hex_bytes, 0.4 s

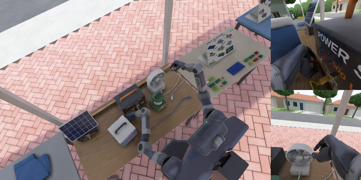R 182 1057 781, -59 80 5, -26 -25 93, 0, tips 15 35 125, 16 58 125, 6 43 74, -10 40 66, -22 39 60. L -249 1394 506, -38 84 38, 86 16 49, 0, tips 13 -37 106, 19 -56 108, 6 -46 63, -10 -43 56, -22 -42 50. Base. Camera 1426, -11 87 49, 99 13 0

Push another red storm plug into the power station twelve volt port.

800800800800800800FE48008008008008008008008008008008008008008008007FE80A81F6608276E1FE6800800800800800800800800800800800800800800800800800800
